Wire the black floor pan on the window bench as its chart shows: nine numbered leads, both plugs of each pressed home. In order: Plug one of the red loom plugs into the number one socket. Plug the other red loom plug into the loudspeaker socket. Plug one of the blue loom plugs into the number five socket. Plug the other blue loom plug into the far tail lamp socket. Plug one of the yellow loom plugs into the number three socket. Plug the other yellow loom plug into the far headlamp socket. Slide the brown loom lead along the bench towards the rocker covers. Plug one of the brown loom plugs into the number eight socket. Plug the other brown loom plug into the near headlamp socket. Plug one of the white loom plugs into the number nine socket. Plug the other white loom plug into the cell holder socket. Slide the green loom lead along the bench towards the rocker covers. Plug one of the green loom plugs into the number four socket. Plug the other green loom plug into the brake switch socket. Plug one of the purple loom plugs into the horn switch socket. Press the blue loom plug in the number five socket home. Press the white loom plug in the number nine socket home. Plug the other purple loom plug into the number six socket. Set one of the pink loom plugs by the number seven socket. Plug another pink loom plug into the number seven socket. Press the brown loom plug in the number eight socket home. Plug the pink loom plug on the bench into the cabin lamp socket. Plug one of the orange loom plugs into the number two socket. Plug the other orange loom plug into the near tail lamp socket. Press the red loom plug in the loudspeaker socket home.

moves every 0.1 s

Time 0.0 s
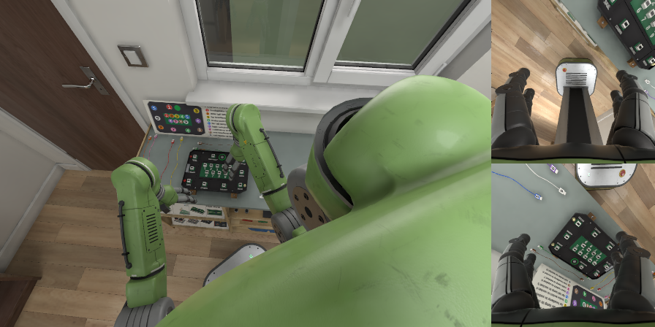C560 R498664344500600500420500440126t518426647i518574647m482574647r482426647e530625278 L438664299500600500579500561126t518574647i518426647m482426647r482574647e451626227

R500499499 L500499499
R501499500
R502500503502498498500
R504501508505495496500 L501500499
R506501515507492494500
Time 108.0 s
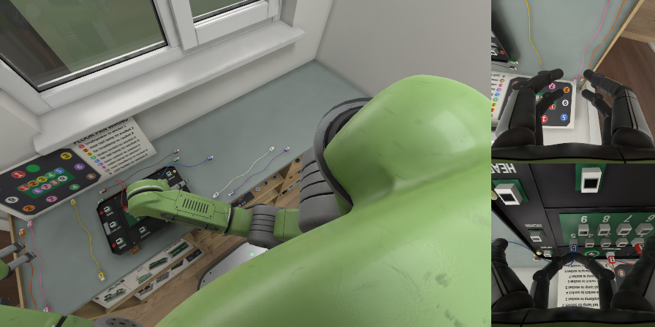C560 R421668317470587540420500440126t519402631i518603628m482508645r482492645e514631279 L346645258464587534432500426030t518523647i518477646m482477647r482523647e437622220

R502509499m500490496r500509496
Rm500485494r500513494
Rm500485493r500515493
Rm500484492r500515492
Rr500516492
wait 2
R502506500
R502503500
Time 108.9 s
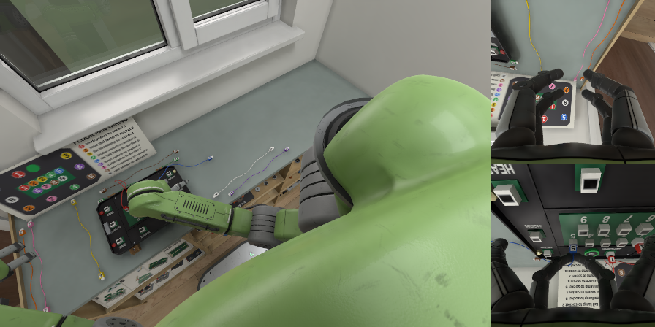C560 R421668317470586540420500440126t519402631i518603628m482508645r482492645e514631279 L346645258464587534432500426030t518523647i518477646m482477647r482523647e437622220

R501500500
R501498500
hold
R501498500
Rm500490496r500510497
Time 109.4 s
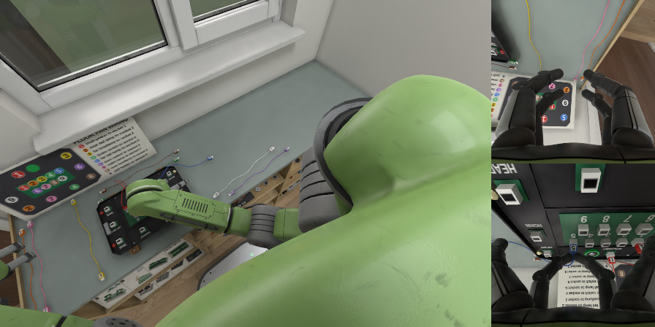C560 R422668317471587539420500440126t519402631i518603628m482508645r482492645e514630278 L347645258464587534432500427030t518523647i518477646m482477647r482523647e438622219

Rm500486494r500513495
Rm500485493r500514494
Rm500484492r500516492
Rm500508499r500492499
hold
Rm500508499r500492499
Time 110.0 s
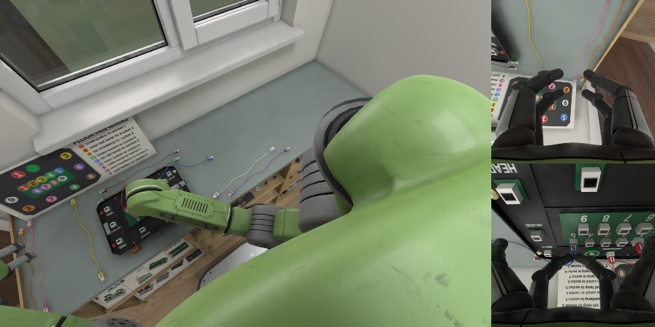C560 R422667317471587539420500440126t519402631i518603628m482511644r482490644e514630278 L347645258464587534432500426030t518523647i518477646m482477647r482523647e438622219

Rm500511500r500489500
Rm500508502r500491502
Rm500505502r500494502
hold
Rr500500501
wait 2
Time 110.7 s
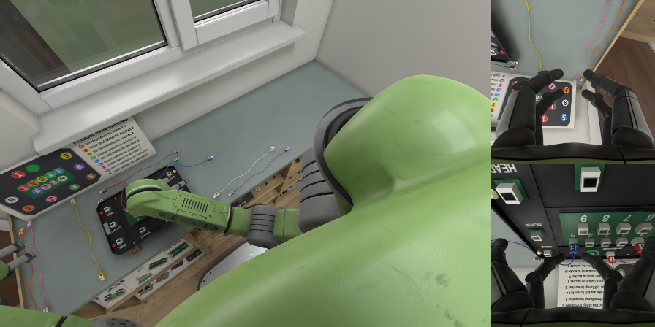C560 R422667317471587539420500440126t519402631i518603628m482522646r482479646e514630278 L347645258464587534432500426030t518523647i518477646m482477647r482523647e438622219

R501495500
R501489500
R501478500
R501468500
R501458500
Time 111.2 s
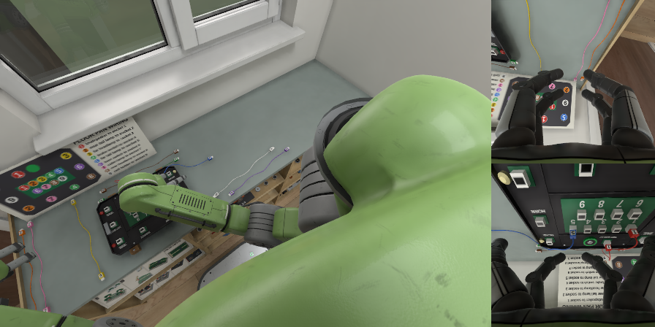C560 R421657317470587539420500440126t519402631i518603628m482522646r482479647e512628279 L347645258464587534432500426030t518523647i518477646m482477647r482523647e438622219

R501455499
R501461499
R501471500
R501484500
hold
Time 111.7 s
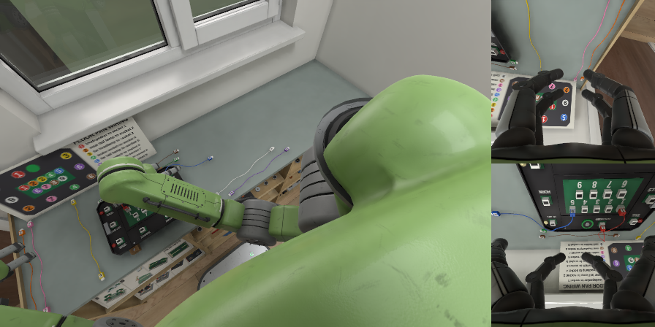C560 R421642316470587539420500440126t519402631i518603628m482522646r482479647e508622280 L347645258464587534432500426030t518523647i518477646m482477647r482523647e438622219

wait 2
Rt500503503m500496500r500503500
Rt499500500
Rt500499500
hold
Rt500499499
Rt500499499
hold
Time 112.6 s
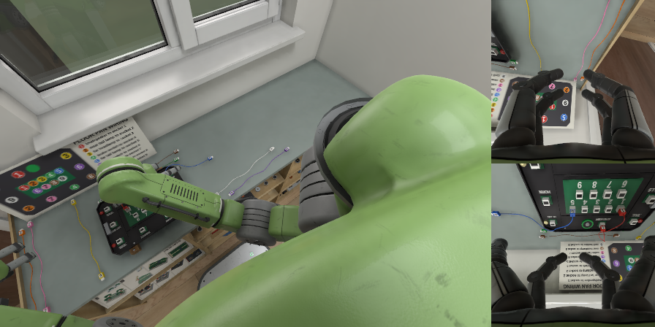C560 R421642316471587539420500440126t518401631i518603628m482518646r482482646e508622279 L347645258464587534432500426030t518523647i518477646m482477647r482523647e438622219

Rt500501500
Rt500501500
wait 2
R504500502499499497500 L500499495500499500500
R506501505499496494500 L498499489500498500500
R510503509498493490500 L496499479500497500500
R513505512498490485500 L494499472500496500500
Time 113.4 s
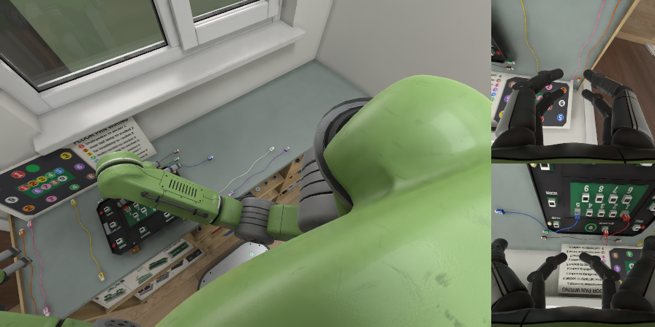C560 R424643318476590537424506436126t518402631i518603628m482518646r482482646e507621281 L345645253463587533434500425030t518523647i518477646m482477647r482523647e437622219

R516506515497487481500 L492499468500495501500
R518507518497484479500 L492499469500495501500
R519507519496483477500 L494499475500496500500
R518507519496484477500 L497499483500497500500
R517505519497484477500
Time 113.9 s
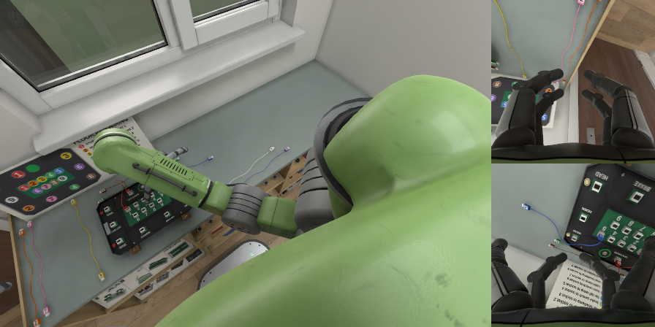C560 R434648328505596528453527416126t518402631i518603628m482518646r482482646e498613287 L342645239460587531440501420030t518523647i518477646m482477647r482523647e437622216

R518503519497484477500
R518500519497484477500
R517499519497484477500
R516498519497484477500 L501499499
R516498518497484477500
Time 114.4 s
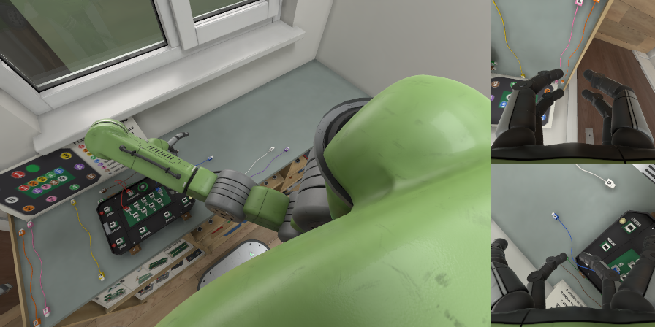C560 R442648337534590528489533406126t518402631i518603628m482518646r482482646e491606291 L342645239460587530440500420030t518523647i518477646m482477647r482523647e437622216

R516499518497483478500
R516500518497483478500
R515504518497484477500e487488506 L502499500e499501500
R515507517497484477500e488495505
R515514517497483477500e491510503 Le499501500
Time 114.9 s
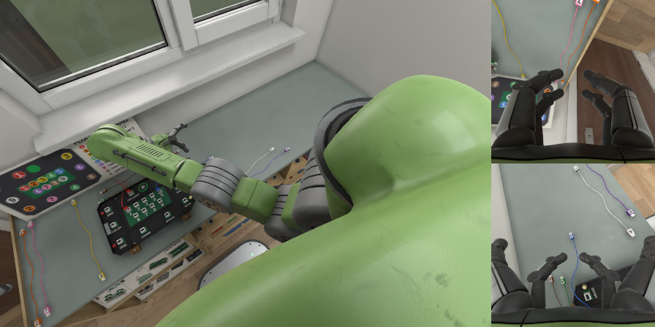C560 R450649347558573537529523407126t518402631i518603628m482518646r482482646e485601295 L342645239460587530440500420030t518523647i518477646m482477647r482523647e437623216

R515521516497483478500e494521502 Le499499500
R513527515497484480500
R512532513498486482500
R509532510499489486500
R506528506499492491500
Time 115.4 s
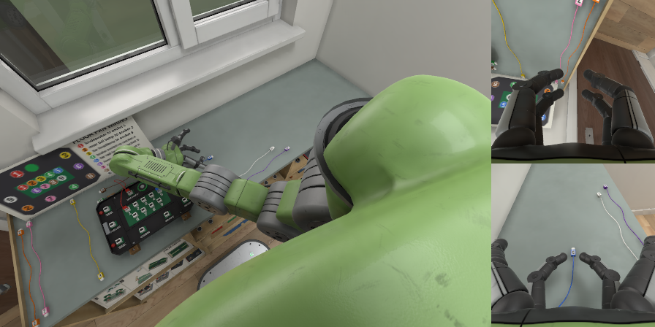C560 R456661355570552549556503417126t518402631i518603628m482518646r482482646e482611296 L342644239460587530440500420030t518523647i518477646m482477647r482523647e437621216

R504521503
R503514500500498499500
R501506500
hold
hold
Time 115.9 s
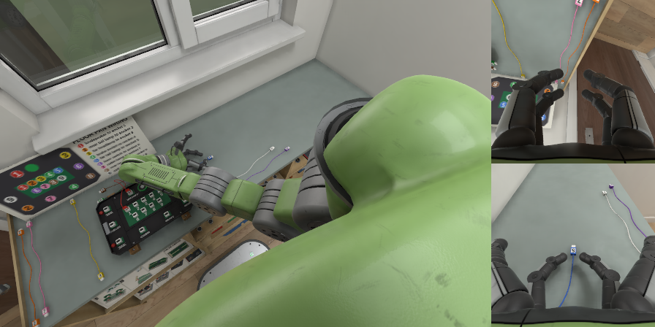C560 R457668356570549552560500420126t518402631i518603628m482518646r482482646e481613296 L342644239460587530440501420030t518523647i518477646m482477647r482523647e437621216

hold
hold
R503502501500501501500e499494502 Le501495500
R506504504500502501500e499495504
R509508507500502501500
R511511508500503501500
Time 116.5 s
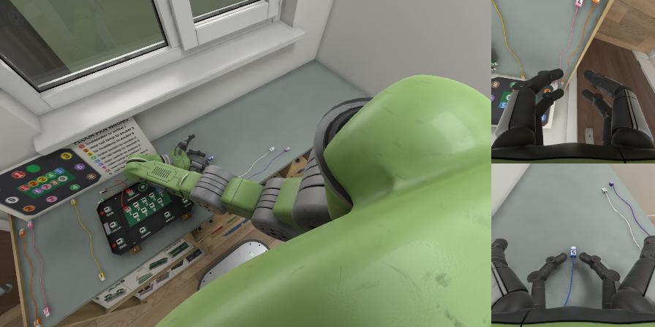C560 R459671358571550550558500418126t518402631i518603628m482518646r482482646e482614297 L342645239460587530440501420030t518523647i518477646m482477647r482523647e438621216

R509510507
R507509504
R504507502500500500500
R503504501
hold
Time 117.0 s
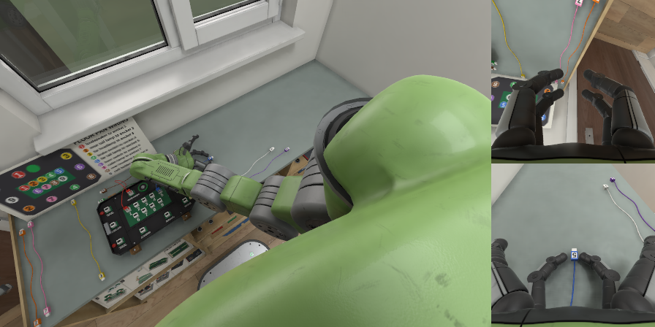C560 R461675360571550549556501417126t518402631i518603628m482518646r482482646e482615299 L342645239460587530440501420030t518523647i518477646m482477647r482523647e438621216

Rm500500501
R501501500
Rm500501502r500500501
hold
Rm500502500r500509500
Rm500489498r500515495
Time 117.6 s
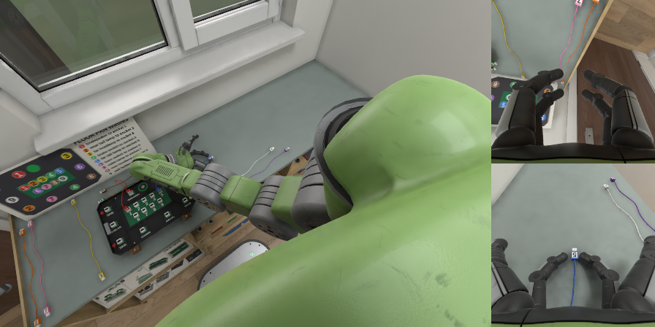C560 R461675360571550549556501417126t518402631i518603628m482518647r482485647e481614299 L342645239460587530440501420030t518523647i518477646m482477647r482523647e438621216

Rm500483494r500516494
Rr500516492
Rr500516492
Rr500516492
hold
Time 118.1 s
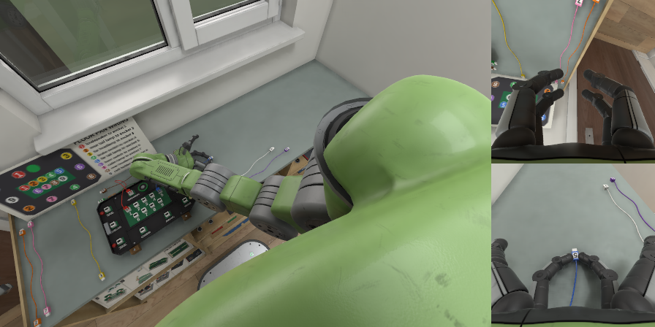C560 R461675360571550549556500417126t518402631i518603628m482515647r482493644e481614299 L342645239460587530440501420030t518523647i518477646m482477647r482523647e437621216

Rr500516491
hold
hold
R502498499
R502493499
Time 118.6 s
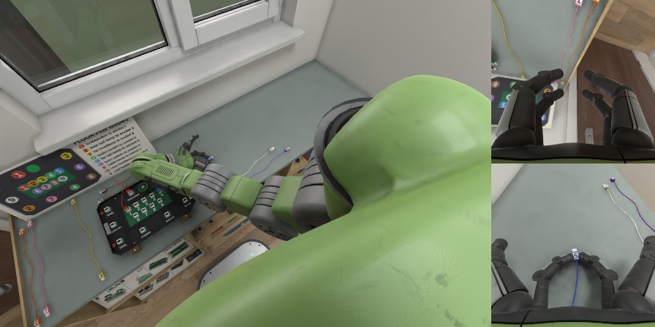C560 R462674360571550549556500417126t518402631i518603628m482516647r482494643e482615299 L342645239460587530440501420030t518523647i518477646m482477647r482523647e438621216

R500484498501501502500
R497475496502501504500
R492465492504502507500
R487457487506504510500
R482450483508505514500
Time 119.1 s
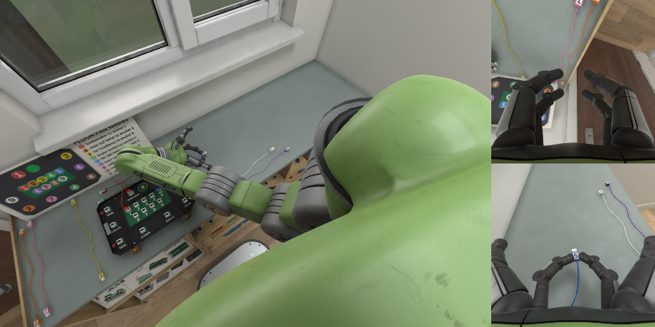C560 R457658356566556550553513416126t518402631i518603628m482516647r482494643e485611295 L342645239460587530440501420030t518523647i518477646m482477647r482523647e437621216

R478448481509506517500e500471490 Le499501500
R476452478510507519500
R474459477510508520500
R473469475509509521500
R471475475509509522500
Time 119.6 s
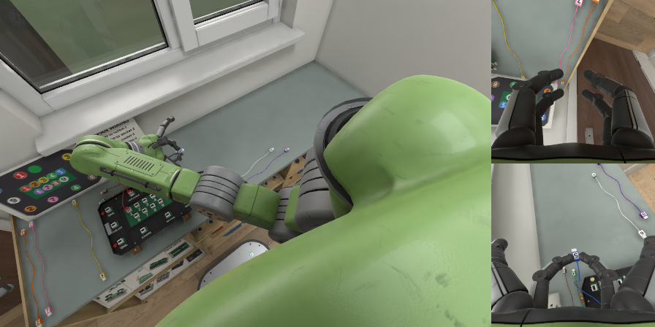C560 R443639344550568553531543415126t518402631i518603628m482516647r482494643e486600289 L342646239460587530440501420030t518523647i518477646m482477647r482523647e437623216

R470484474508510523500
R469491474507510524500
R469496474506511524500
R469499474505511524500
R468501474503511524500
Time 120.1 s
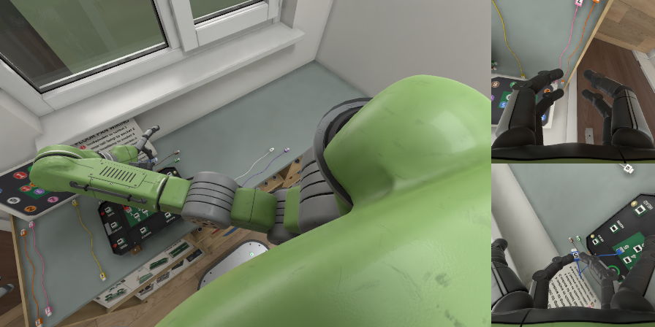C560 R425636330529579554493558419126t518402631i518603628m482516647r482494643e483595284 L342646239460587530440501420030t518523647i518477646m482477647r482523647e438623216

R467502473502511525500
R467503473501511525500
R466505473500512525500
R466506474498512525500
R466509474497512524500
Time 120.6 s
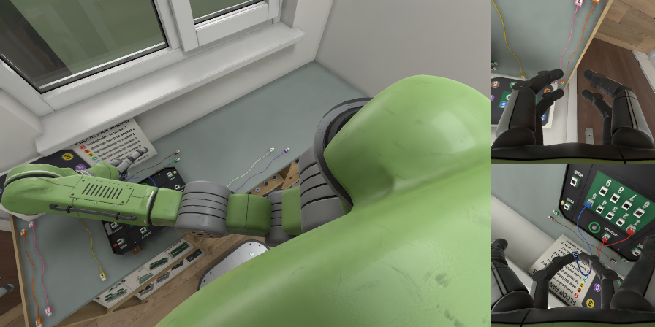C560 R407639317505586551453546425126t518402631i518603628m482516647r482494643e480596279 L342646239460587530440500420030t518523647i518477646m482477647r482523647e438623216

R465512474495512524500
R464516473494512524500
R464519474493512523500
R466521475493512522500
R471520478493510520500
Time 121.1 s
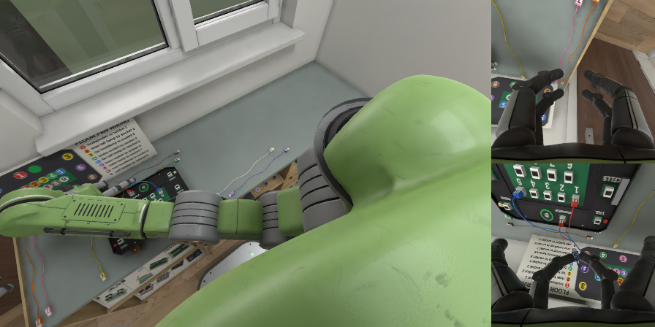C560 R387648303481588543424514437126t518402631i518603628m482516647r482494643e477599276 L342646239460587530440500420030t518523647i518477646m482477647r482523647e438623216

R477518482494507516500
R485514489495504511500
R492509494497502506500
R497504497499501503500
R500501499
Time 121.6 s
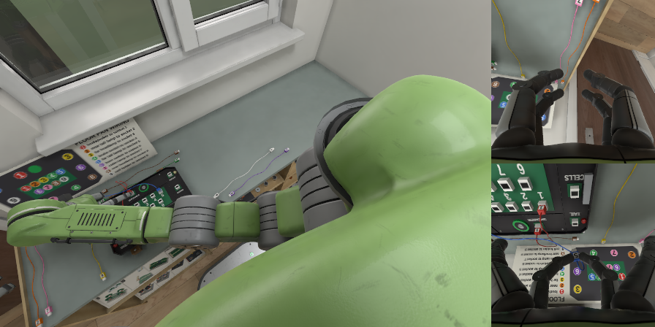C560 R381654298472588539419500441126t518402631i518603628m482516647r482494643e476602274 L342646239460587530440500420030t518523647i518477646m482477647r482523647e438623216

hold
hold
hold
R501502500498498501500
R501506501497497501500
R501512501496496501500
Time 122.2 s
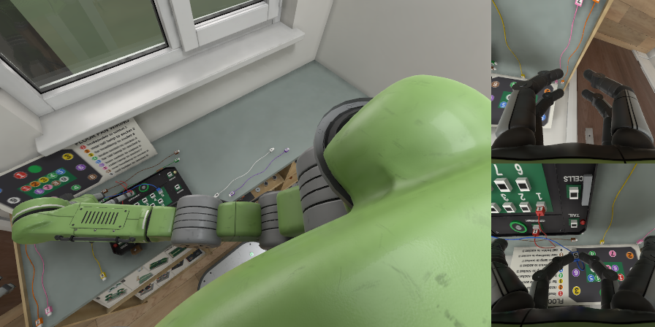C560 R381655298470588537421498439126t518402631i518603628m482516647r482494643e477603275 L342646239460587530440501420030t518523647i518477646m482477647r482523647e438623216

R501517501495495500500
R501521501496496500500
R501521500
R502520500499499500500
R501517500
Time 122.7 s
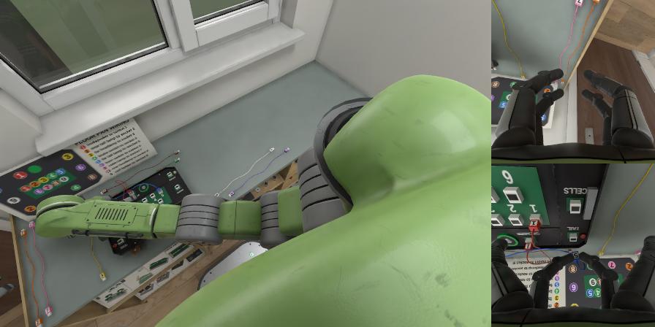C560 R380665298469590530424495435126t518402631i518603628m482516647r482494643e477606277 L342646239460587530440501420030t518523647i518477646m482477647r482523647e438623216

R501512500
R502507500
R502503500500500501500
hold
R501499500
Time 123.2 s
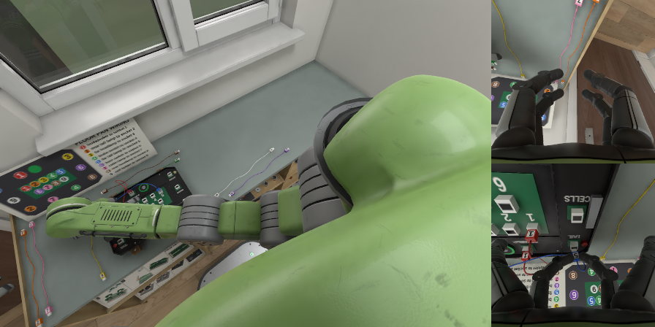C560 R381670298468590530424495435126t518402631i518603628m482516647r482494643e478608277 L342646239460587530440501420030t518523647i518477646m482477647r482523647e438623216

hold
hold
hold
R501499499499499500500
hold
R501501499499499500500
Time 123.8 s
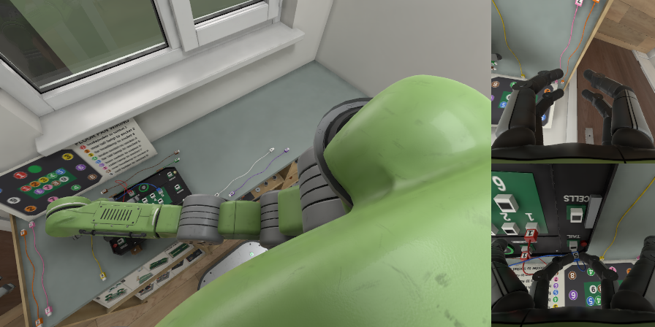C560 R380669298468590529425494435126t518402631i518603628m482516647r482494643e478607277 L342646239460587530440501420030t518523647i518477646m482477647r482523647e438623216

R501503499
R501504500
R501503500
hold
hold
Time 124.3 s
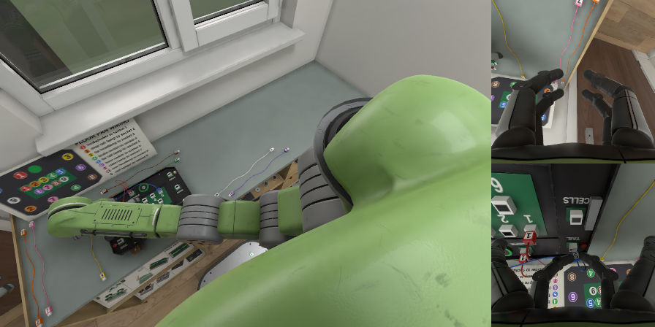C560 R380670298468590528425494434126t518402631i518603628m482517647r482494642e477608277 L342646239460587530440501420030t518523647i518477646m482477647r482523647e437623216

R502500500
R502498500
R502497500
hold
R502498499
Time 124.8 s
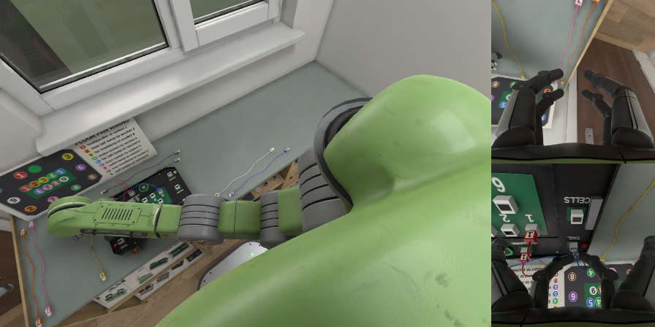C560 R380670298468590528425494434126t518402631i518603628m482517647r482495642e478608277 L342646239460587530440501420030t518523647i518477646m482477647r482523647e438623216

R502500499
R501502499
R501503500
hold
hold
hold
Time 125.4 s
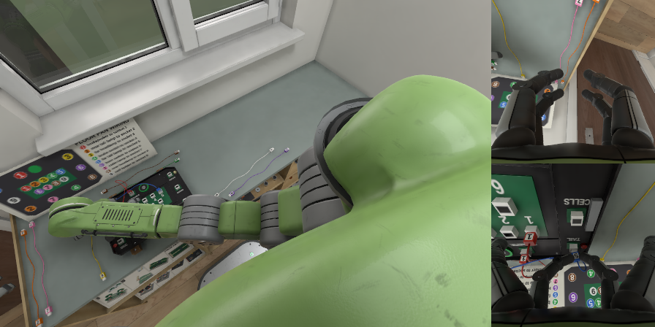C560 R380671298468590528425494434126t518402631i518603628m482517647r482495642e478608277 L342646239460587530440501420030t518523647i518477646m482477647r482523647e437623216

Rm500506500r500491504
Rm500509500r500486506
Rm500510500r500483506
Rm500506500r500490503
Rm500499500r500503500
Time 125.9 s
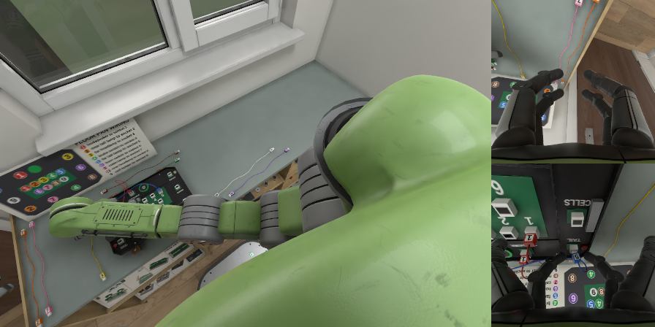C560 R381671298468590528425494434126t518402631i518603628m482526647r482480648e478608277 L342646239460587530440501420030t518523647i518477646m482477647r482523647e438623216

Rm500496500r500509499
Rr500509499
Rm500497499r500506499
hold
hold
R501497500
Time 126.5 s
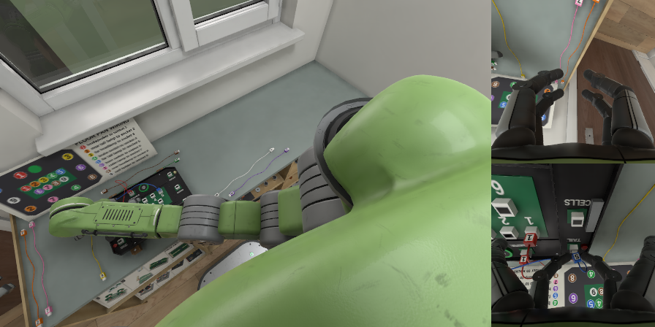C560 R381671298468590528425494434126t518402631i518603628m482521646r482490647e478608277 L342646239460587530440501420030t518523647i518477646m482477647r482523647e438623216

R501494500
R501492501500500499500
R500491501501502499500
R499492501502505498500
R499495500503507496500
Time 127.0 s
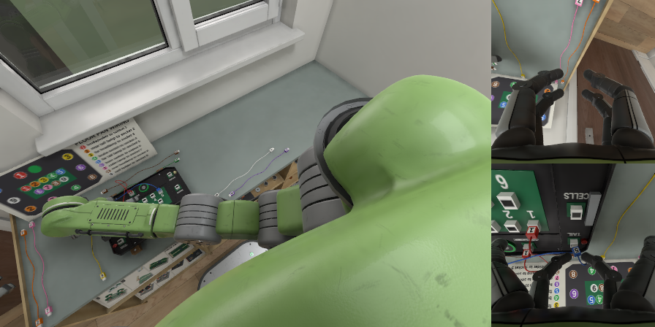C560 R380668298470591530423496437126t518402631i518603628m482521646r482490647e476606277 L342646239460587530440500420030t518523647i518477646m482477647r482523647e438623216

R500496500503505497500
hold
hold
hold
Rm500491500r500508496
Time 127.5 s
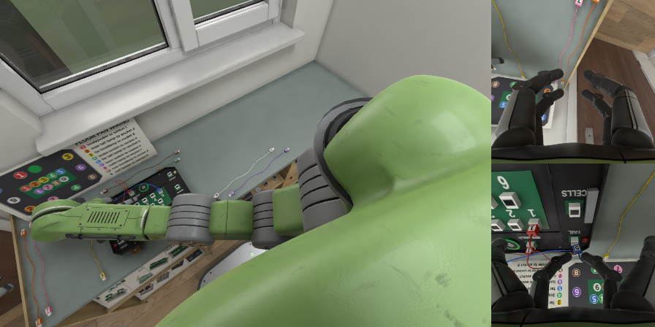C560 R380667299474590534420500440126t518402631i518603628m482521646r482490647e473604276 L342646239460587530440500420030t518523647i518477646m482477647r482523647e438623216

Rm500488498
Rm500488498
Rm500487497
Rm500489497r500502499
Rm500487496r500504498
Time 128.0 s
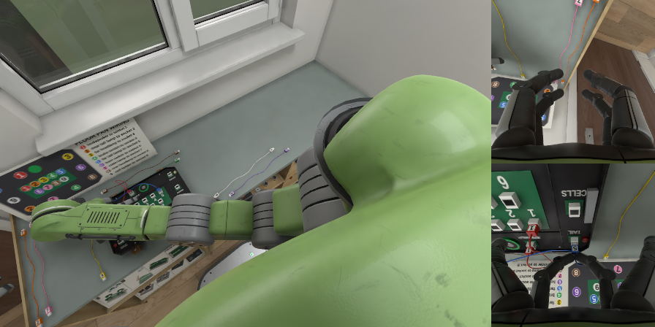C560 R380667299474590534420500440126t518402631i518603628m482510646r482494644e473604276 L342646239460587530440501420030t518523647i518477646m482477647r482523647e438623216

Rr500508497
Rr500512495
Rr500515493
Rr500516491
hold
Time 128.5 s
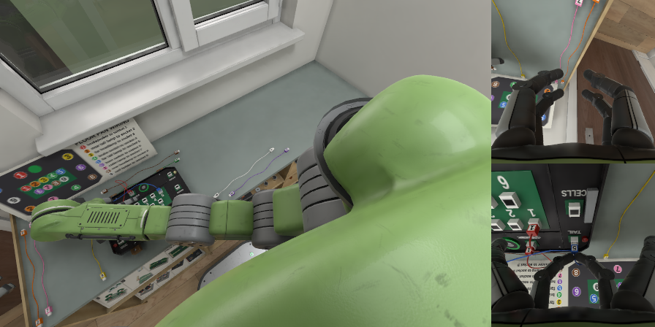C560 R380667299474590534420500440126t518402631i518603628m482510646r482494645e473604276 L342646239460587530440501420030t518523647i518477646m482477647r482523647e438623216

hold
R501501500
R502502499
R502504499
R502507500
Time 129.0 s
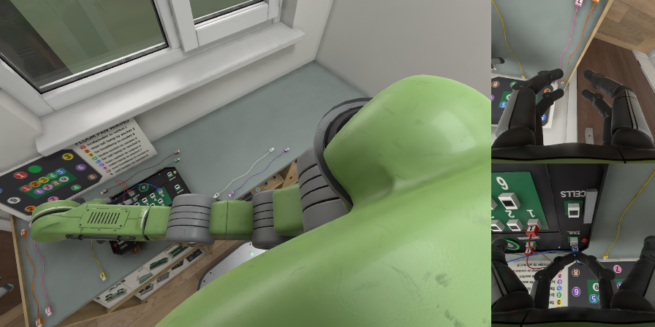C560 R380667298474590534420499440126t518402631i518603628m482511647r482496643e473604276 L342646239460587530440501420030t518523647i518477646m482477647r482523647e437623216

R502509500
R502512500r500502500
R503512501r500502500
R504511501
Rr500504500
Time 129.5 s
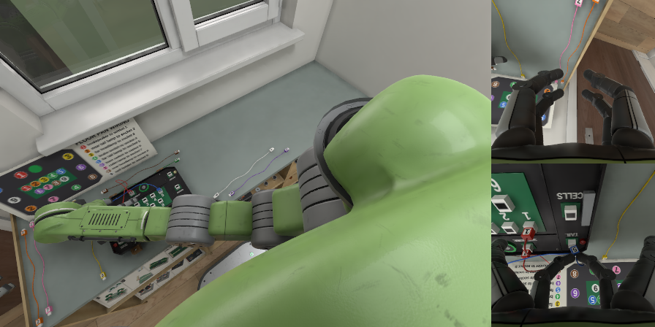C560 R379669298473590534420499440126t518402631i518603628m482512647r482496644e473605276 L342646240460587530440501420030t518523647i518477646m482477647r482523647e437623217

R505510502r500506499
Rr500508498
hold
hold
R504508502
R503506501
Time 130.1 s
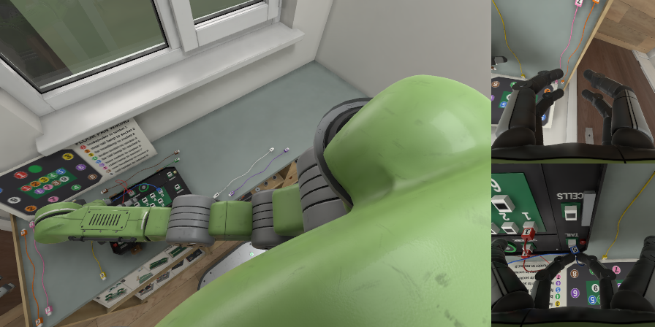C560 R379669298472590534420499440126t518402631i518603628m482512647r482496645e473605276 L342646240460587530440501420030t518523647i518477646m482477647r482523647e437623217

R503504501
R502502501499500499500
R503501501
R504500502
R505501502r500503497
